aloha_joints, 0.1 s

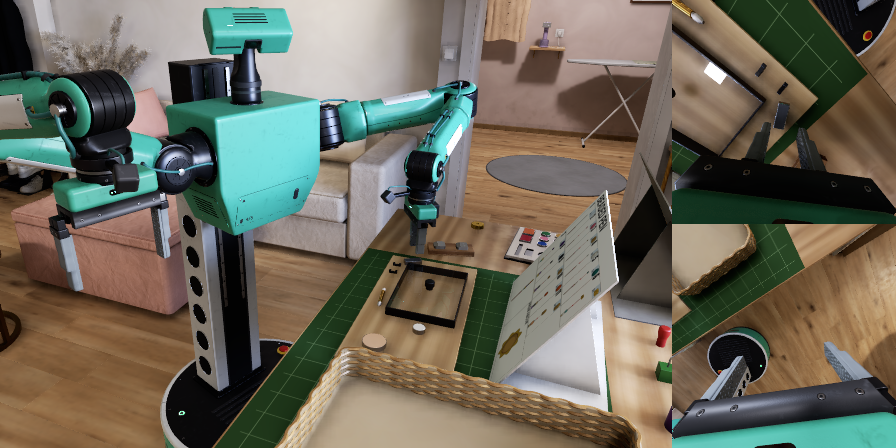R joints 1 113 13 102 115 -98 17, 445 -532 304, 0 0 -100, 0 -100 0, 110. L joints 107 54 -115 131 90 -75 -53, 425 222 56, 0 0 -100, -79 61 1, 37. Torso joints 536. Base. Camera 1054 -788 624, -61 68 -40, 74 67 1
[1.867, 0.940, -2.009, 2.292, 1.574, -1.313, -0.918, 0.34, 0.020, 1.964, 0.227, 1.786, 2.012, -1.710, 0.288, 1.00, 0.536, 0.000, 0.000, 0.000]

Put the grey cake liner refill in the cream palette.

[1.862, 0.907, -2.019, 2.294, 1.567, -1.289, -0.917, 0.34, 0.022, 1.962, 0.225, 1.789, 2.011, -1.710, 0.290, 1.00, 0.537, 0.000, 0.000, -0.001]
